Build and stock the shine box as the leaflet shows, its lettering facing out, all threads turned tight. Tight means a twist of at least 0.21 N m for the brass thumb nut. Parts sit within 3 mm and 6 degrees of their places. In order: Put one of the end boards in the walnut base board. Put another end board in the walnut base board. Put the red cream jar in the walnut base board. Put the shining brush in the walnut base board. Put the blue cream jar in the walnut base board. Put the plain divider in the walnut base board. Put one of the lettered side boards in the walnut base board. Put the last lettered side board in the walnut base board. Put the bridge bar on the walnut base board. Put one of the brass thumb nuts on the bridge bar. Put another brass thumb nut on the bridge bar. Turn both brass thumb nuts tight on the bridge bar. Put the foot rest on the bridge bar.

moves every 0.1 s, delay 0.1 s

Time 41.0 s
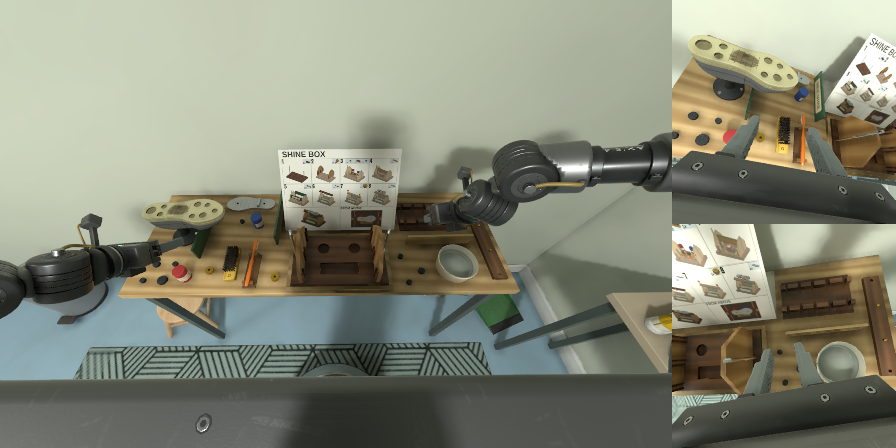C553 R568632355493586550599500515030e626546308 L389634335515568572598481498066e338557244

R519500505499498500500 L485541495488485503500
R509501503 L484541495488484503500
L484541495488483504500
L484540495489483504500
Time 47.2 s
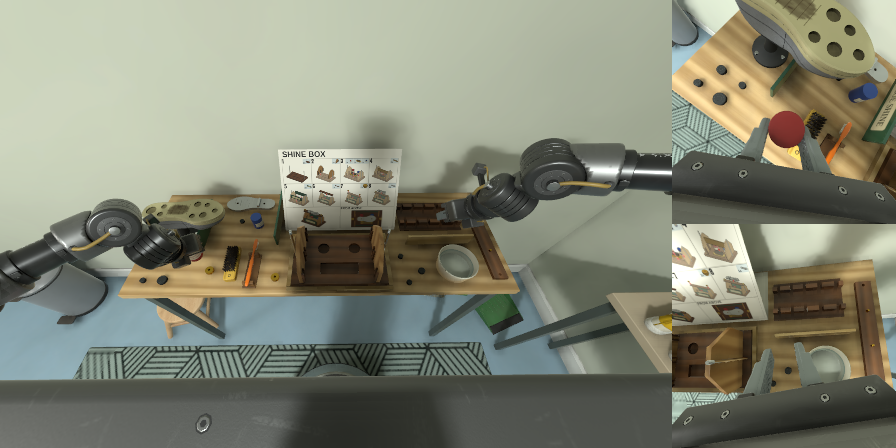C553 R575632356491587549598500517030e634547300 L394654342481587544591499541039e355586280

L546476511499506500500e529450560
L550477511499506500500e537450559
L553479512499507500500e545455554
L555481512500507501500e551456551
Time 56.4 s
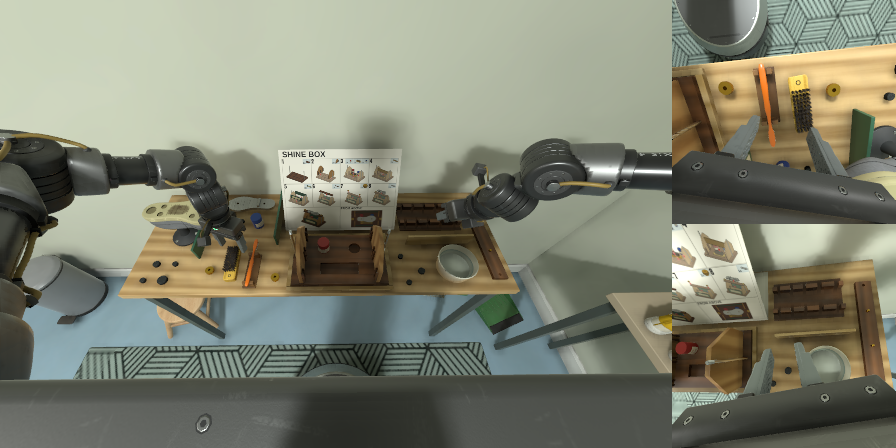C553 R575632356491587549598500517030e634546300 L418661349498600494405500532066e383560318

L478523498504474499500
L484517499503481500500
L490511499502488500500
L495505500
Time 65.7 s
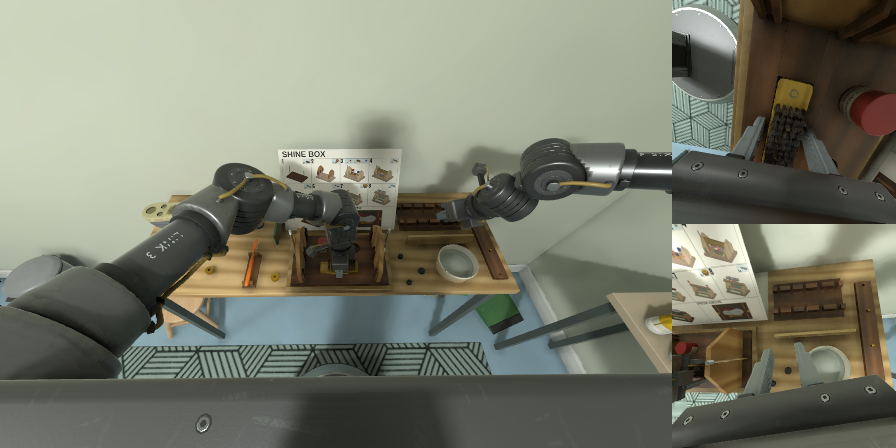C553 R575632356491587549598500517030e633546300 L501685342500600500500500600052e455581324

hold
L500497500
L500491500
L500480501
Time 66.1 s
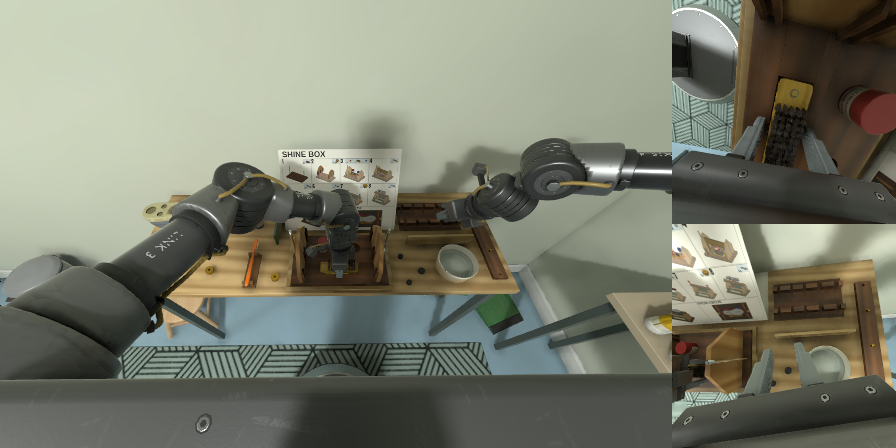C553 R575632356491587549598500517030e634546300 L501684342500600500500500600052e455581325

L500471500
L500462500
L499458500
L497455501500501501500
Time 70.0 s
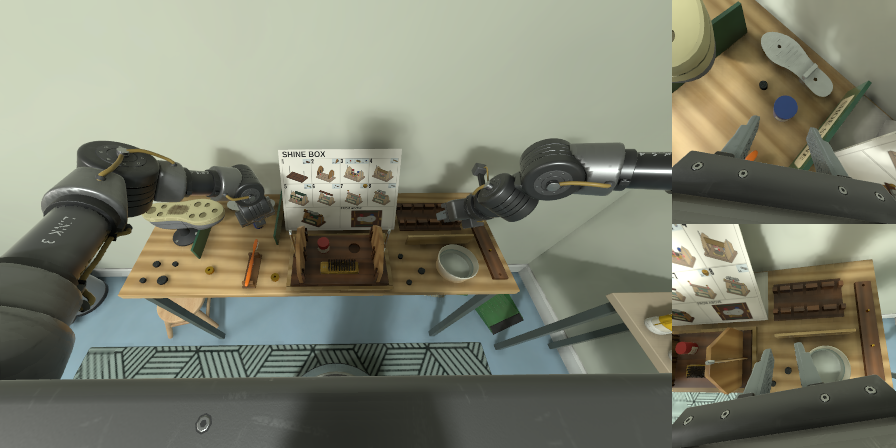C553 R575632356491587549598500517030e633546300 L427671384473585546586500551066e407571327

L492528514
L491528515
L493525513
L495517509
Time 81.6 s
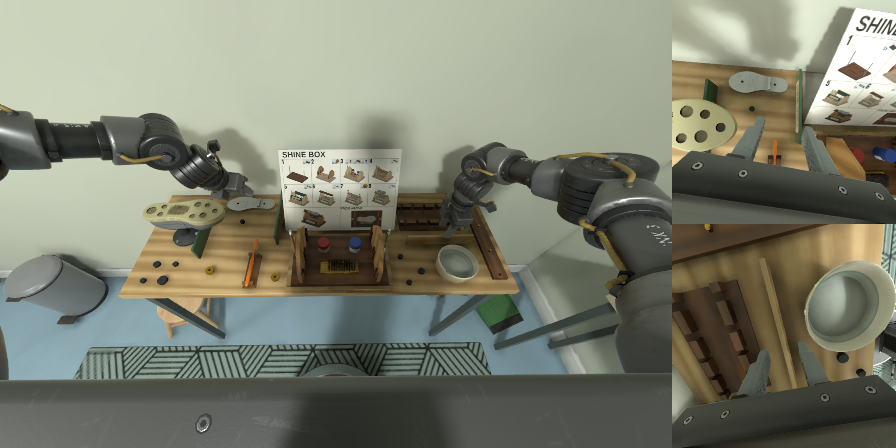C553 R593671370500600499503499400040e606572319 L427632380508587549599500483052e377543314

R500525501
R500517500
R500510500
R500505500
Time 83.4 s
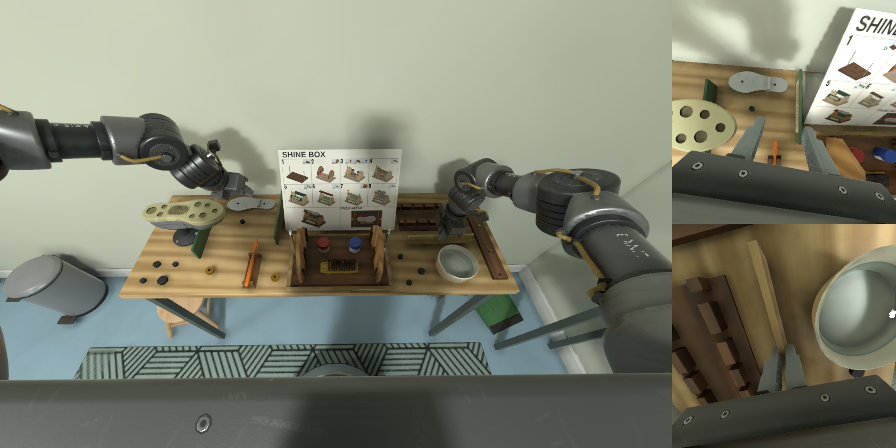C553 R593681370500600500503500400007e602579319 L427632380508587549599500483052e377543314

R501464500
R500456500
R500453500
R500452499
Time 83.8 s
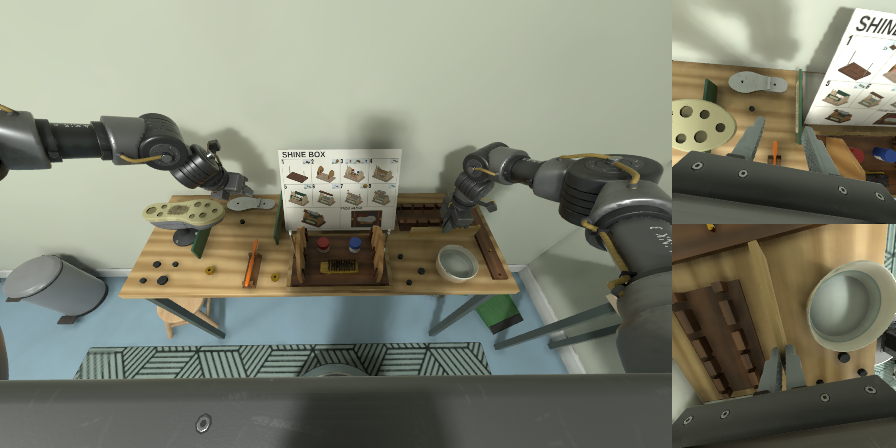C553 R593667370500600501503501400007e608570319 L427632380508587549599500483052e377543314

R499452499e512465498
R498453499e508461500
R492457499e502460501
R483463497e498462502
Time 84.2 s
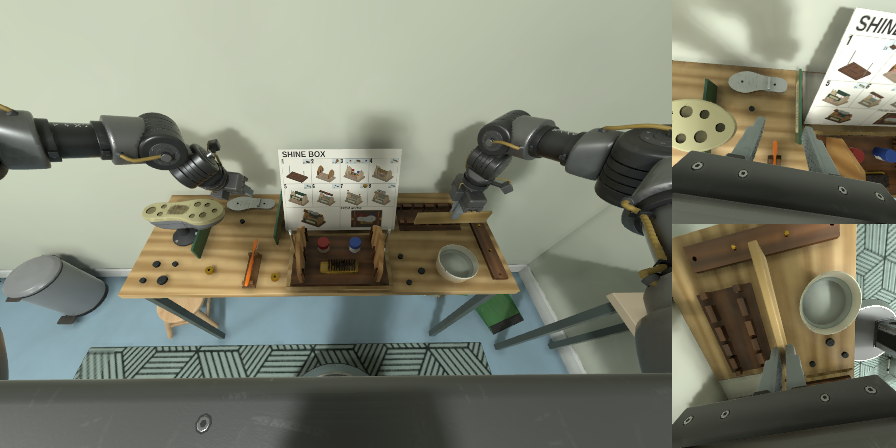C553 R592650370500600501503501400007e613557318 L427632380508587549599500483052e377543314

R470473493e494471503
R457482491500501501500e487476506
R448488489e482485509
R444489489499500502500e480489510
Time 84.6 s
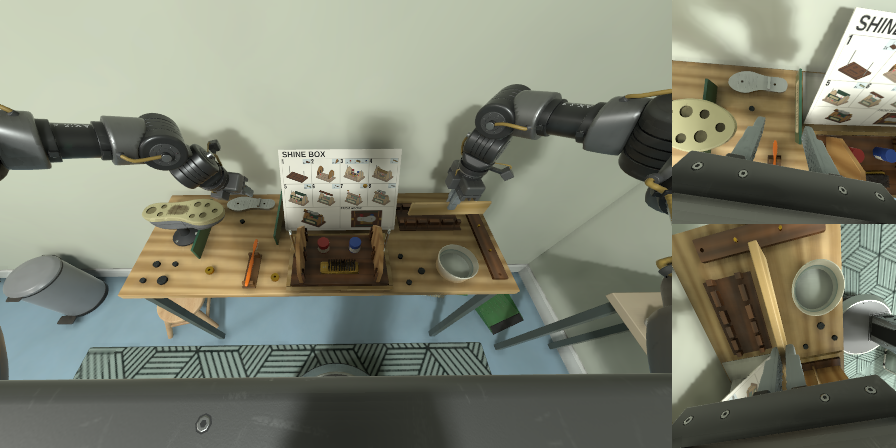C553 R584636369500600501502501400007e611545319 L427632380508587549599500483052e377543314

R443492488499500502500e477493511
R443492487e470485512
R442491488500500502500e467484512
R442490488
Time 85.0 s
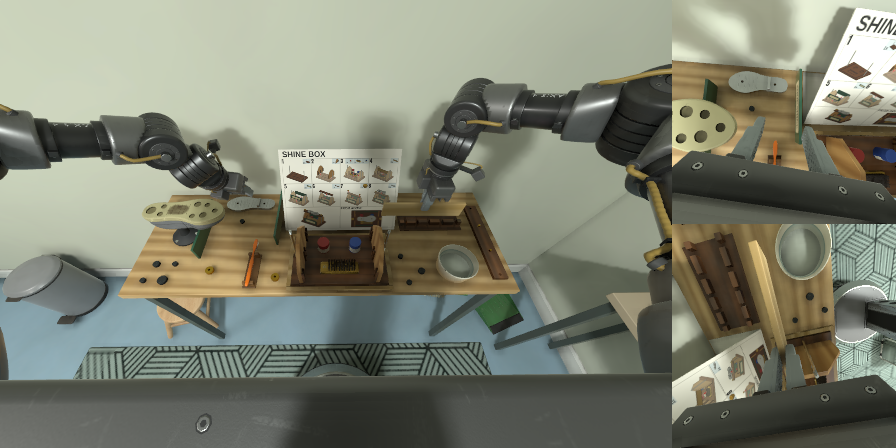C553 R559631363497600500501500400007e601541323 L427632380508587549599500483052e377543314

R442491487500500502500
R443491487
R443492488499501502500
R443492488
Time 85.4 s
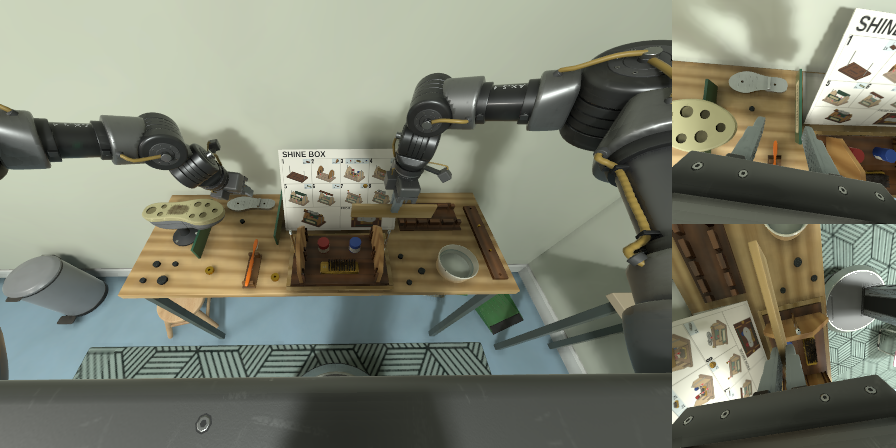C553 R536627359496600500501500400007e587539328 L427632380508587549599500483052e377543314

R443492488500500502500e458494506
R445494488e458493504
R452500490500500502500e462499503
R462510492e469506502
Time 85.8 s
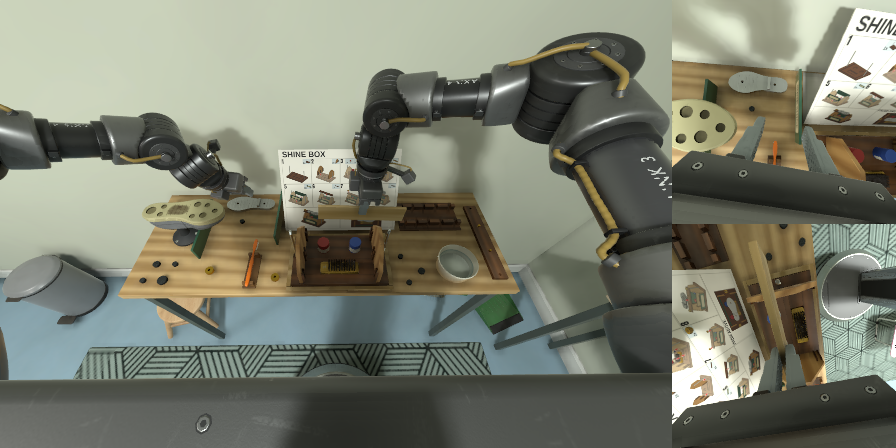C553 R513624354493600500501500400007e571538331 L427632380508587549599500483052e377543314

R476521495e479513502
R488530497e488518502
R496528499e493516501
R500522499e499511501
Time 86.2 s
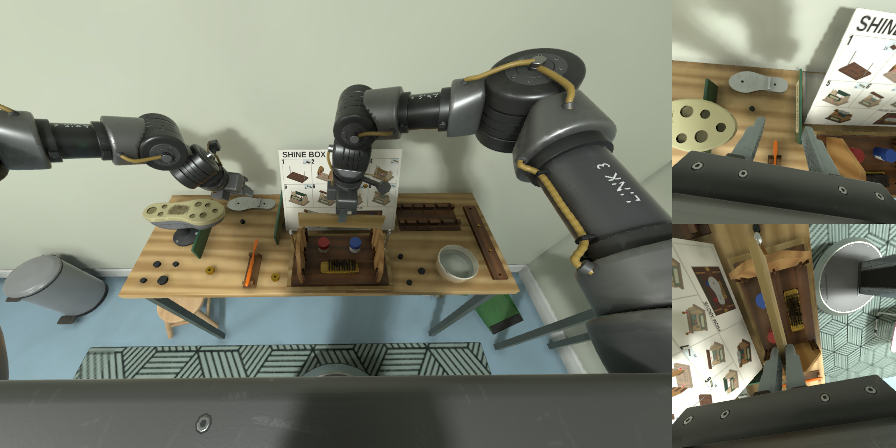C553 R502631352492600500501500400007e561543332 L427633380508587549599500483052e377543314

R500513500
hold
hold
hold
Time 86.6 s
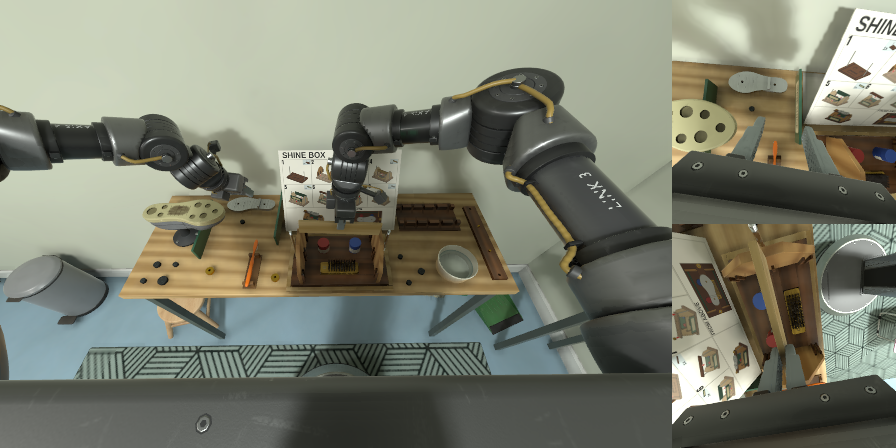C553 R501638352492600500501500400007e560548332 L427633380508587549599500483052e377544314

hold
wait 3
R500504500
R500508501501500500500
R500510501
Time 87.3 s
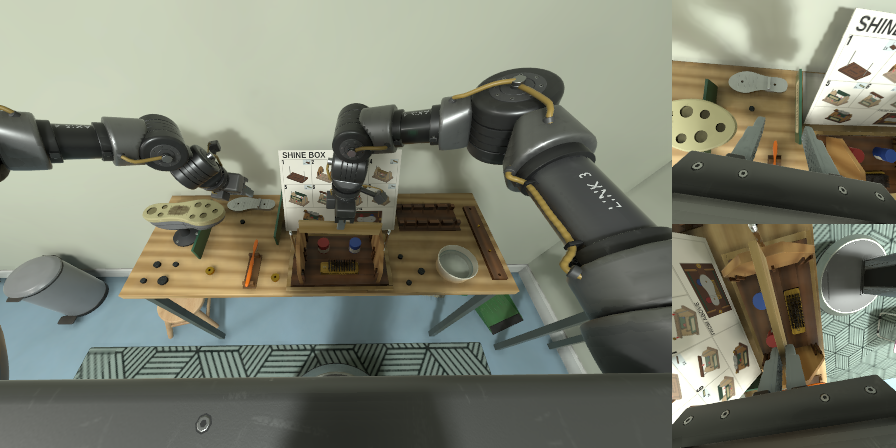C553 R501638352492600500501500400007e560548332 L427633380508587549599500483052e377544314

R500510501
R501509500
R502509500
R502508500
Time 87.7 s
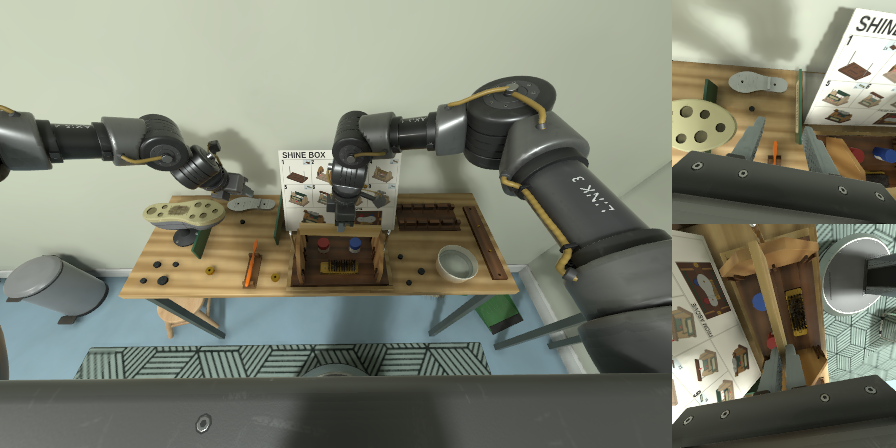C553 R502641352492600501501501400007e560550332 L427633380508587549599500483052e377543314

R502508500
R501509500
R500510500
R499511500500500497500
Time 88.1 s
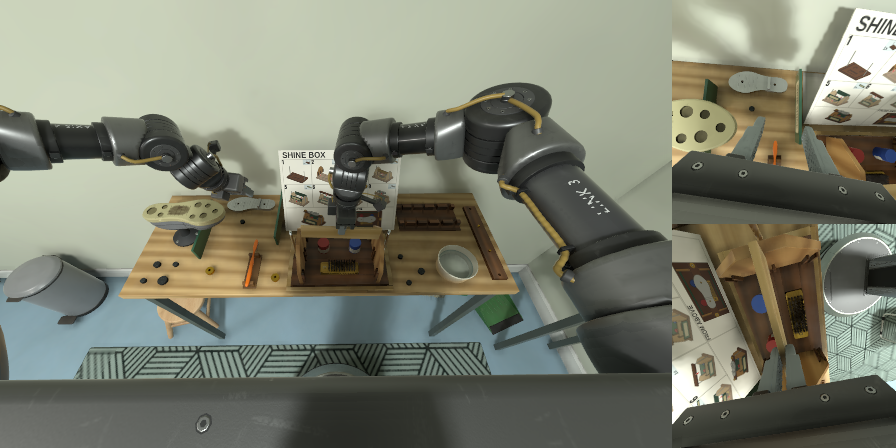C553 R502644352492600500501501400007e560553332 L427633380508587549599500483052e377544314

R498513500500500495500
R497514499500500494500
R497516499500500496500
R499519500
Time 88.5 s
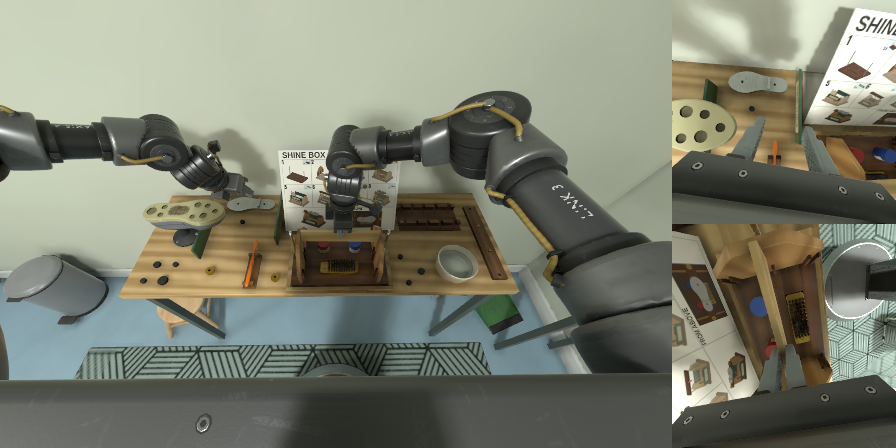C553 R502649352496600500501500400007e554555332 L427633380508587549599500483052e377543314

R501523500501500499500
R501525500
R500524500
R499524500
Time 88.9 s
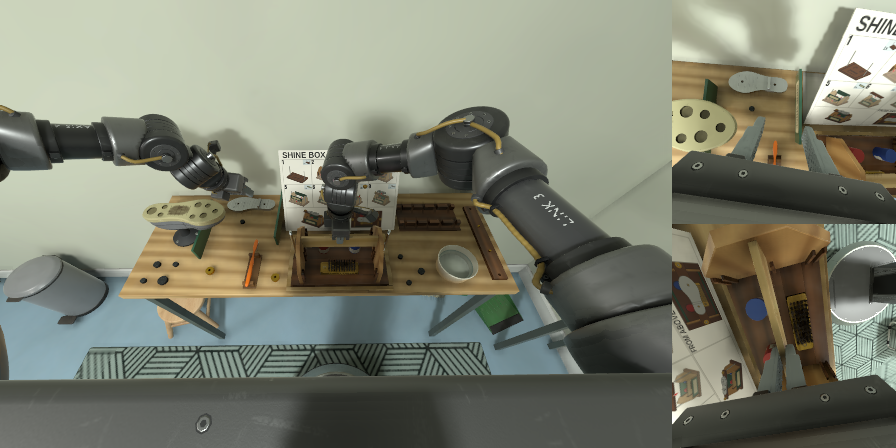C553 R501658352500600501501501400007e551561331 L427633380508587549599500483052e377543314

R499524500
R500524500
R501524500e495511498
R500524500e493511498
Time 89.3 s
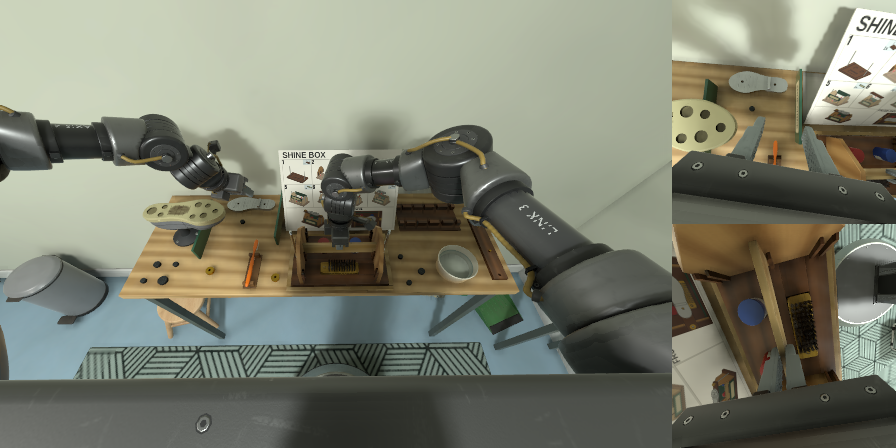C553 R501667352500600501501501400007e549568330 L427633380508587549599500483052e377544314

R500524500
R500518500
R500513500
R500508500
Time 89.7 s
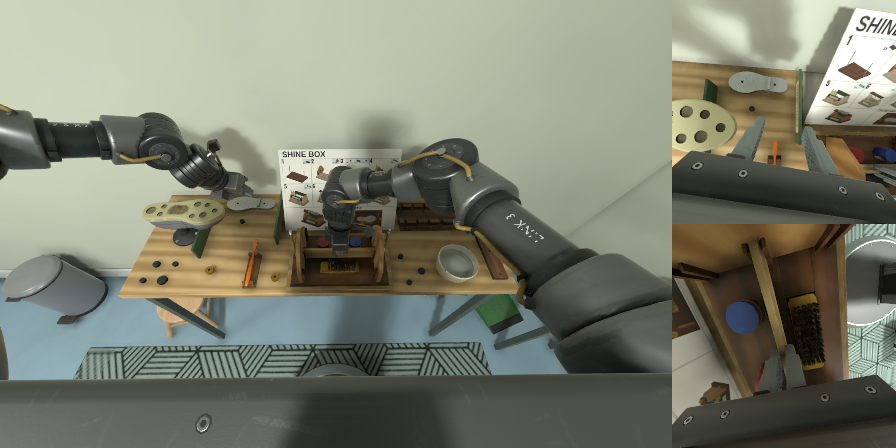C553 R501675352500600501501501400007e547573329 L427632380508587549599500483052e377543314

R500506500
R500504500
hold
hold
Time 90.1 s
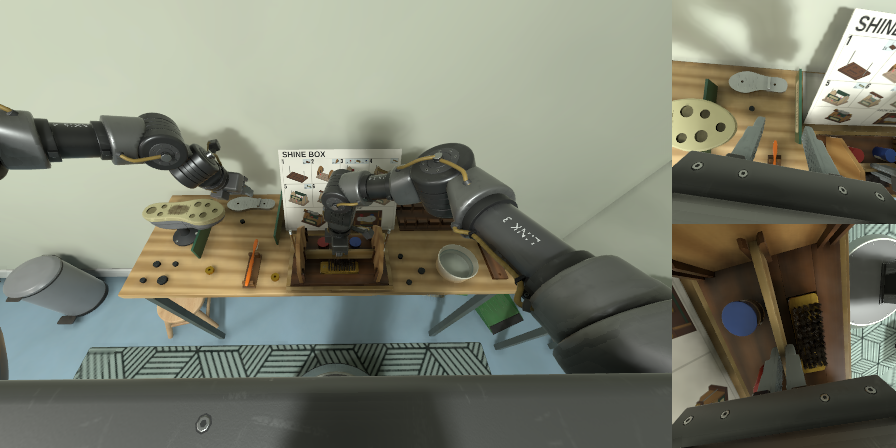C553 R501677353500600501501501400007e546574329 L427632380508587549599500483052e377543314

R500504500499500500510
R500504500499500500509
hold
hold
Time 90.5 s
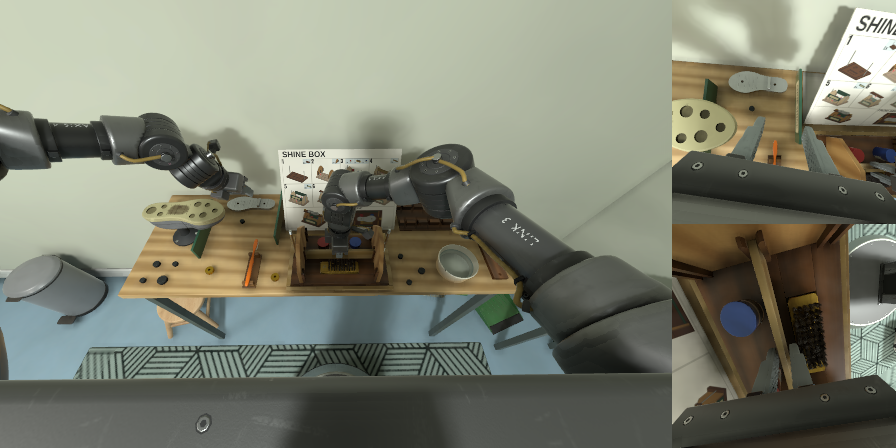C553 R501677352500600500501500400016e546574328 L427632380508587549599500483052e377543314

hold
hold
R500496500 L502505501500499499494
R500490501 L504511503500499498500
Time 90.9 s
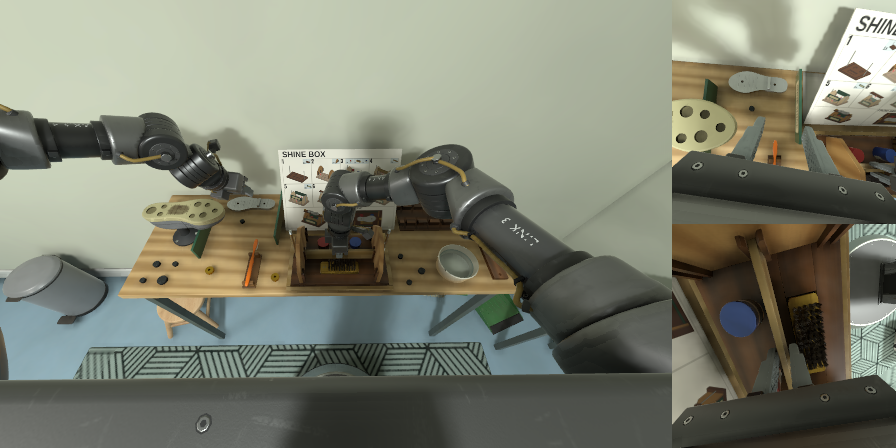C553 R501677352500600500501500400016e546575328 L427632380508587549599500483052e377543314

R500479501 L508521506500497496494
R500469500 L512529509500496495493
R501461500 L516539511500495493500
R502456501e510462507 L519545514501494491500
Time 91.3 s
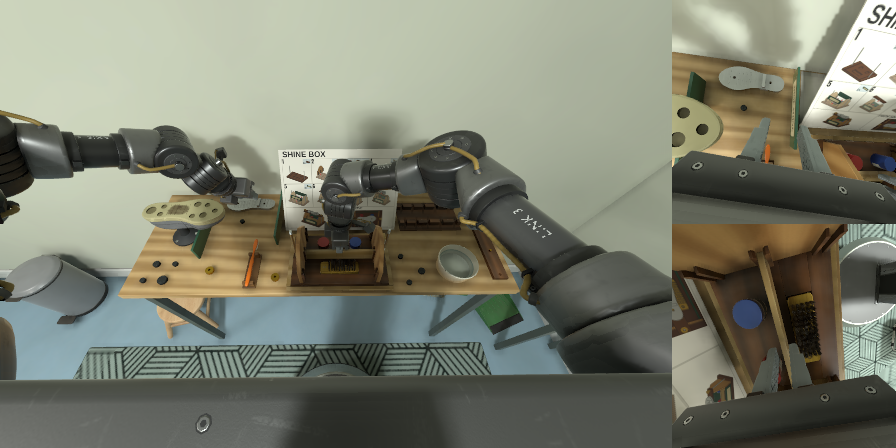C553 R501667352500600500501500400016e548569330 L430641383511586549599494488039e379549316

R508458503500498498500e509462505 L519547515502493491500
R517463505500495496500 L519547515502493491500
R529473509500490494500 L517542513502494492500
R541480513500487493500 L515536511502495493500e515527503
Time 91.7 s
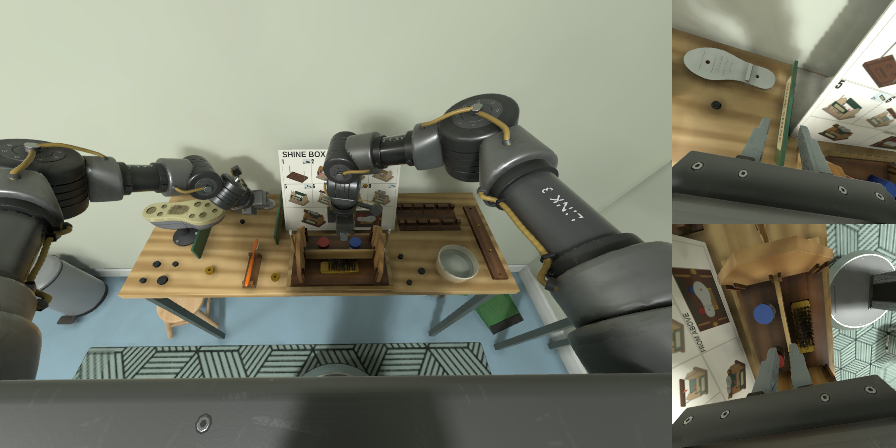C553 R506651354503600501505501400016e553556332 L438659389517584552598482496039e386564319

R549486517501485491500 L511525508502497495500e511518502
R552488518502484490500 L507516505502498497500e507511501
R554489519503483490500 L503508502501499498500
R554489519503482490500
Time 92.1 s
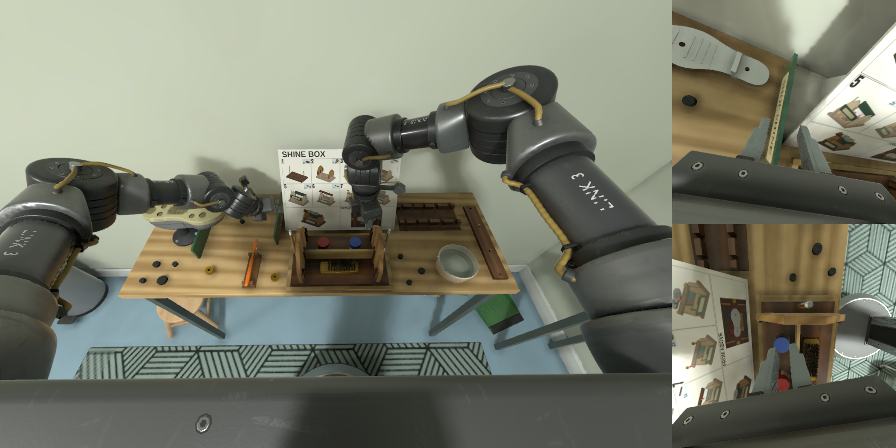C553 R522645360513599504523501403016e559547332 L441668391520582554597477500039e391573320

R554489519504483490500
R554488520504483490500
R553489520505483490500
R552489521506483491500
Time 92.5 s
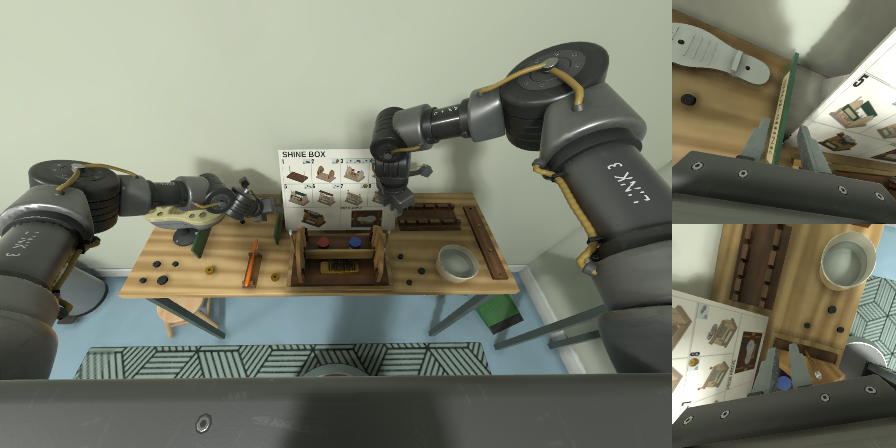C553 R547640368525596515549500413016e570541332 L442669391520582554597476500039e391574320

R552489520506483491500e536489493
R551488520506483492500e540495492
R547489519506484493500e541496490
R541491517506487494500e539499489
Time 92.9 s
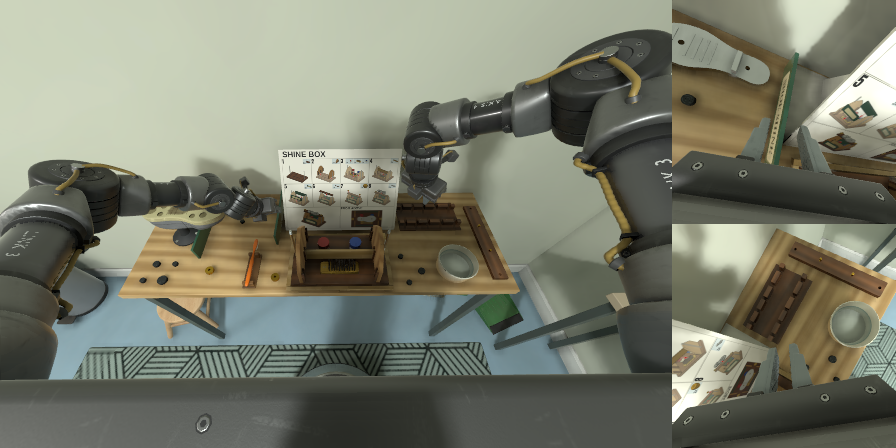C553 R567635376531590529568500427016e583537329 L442669391520582554597476500039e391574320

R530494512505490495500e530502491
R519497507503494497500e521502493 L500501500
R508498503502497499500
R502500501
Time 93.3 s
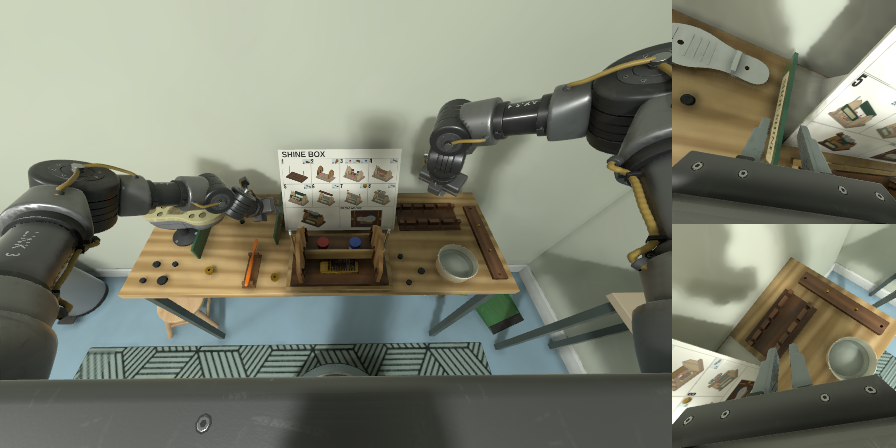C553 R577632380532587538576500435016e595538326 L441669391520582554597476500039e391574320

hold
hold
L500506503
L500511507
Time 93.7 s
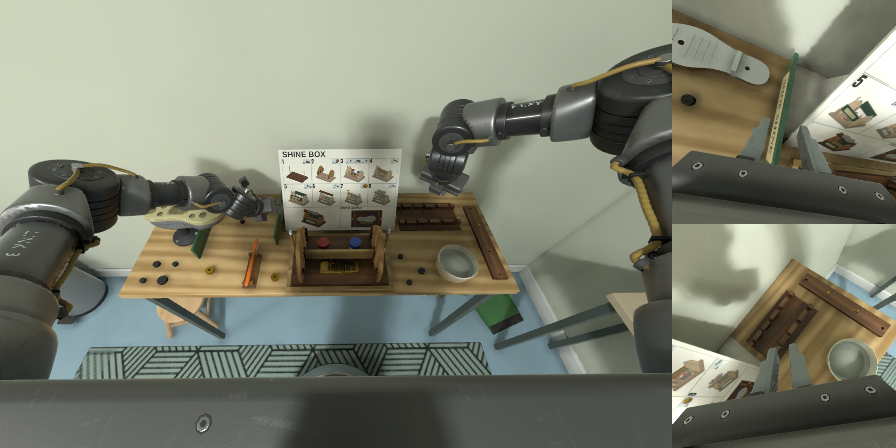C553 R578632381532587539577500436016e597539325 L442669392520582554597476500039e391574320

L500520512
L500526517
L500528517500499499500
L500524515
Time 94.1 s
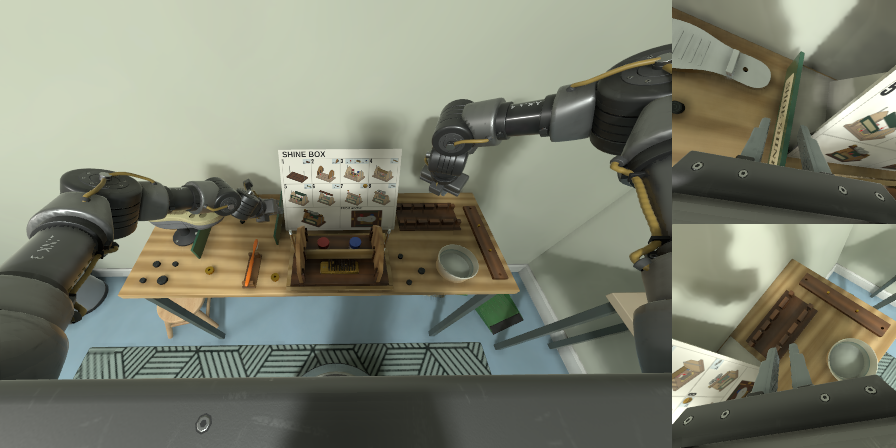C553 R578632381532587539577500436016e597539325 L442675396520582554597476500039e397580321

L500516510
L500509506
hold
hold
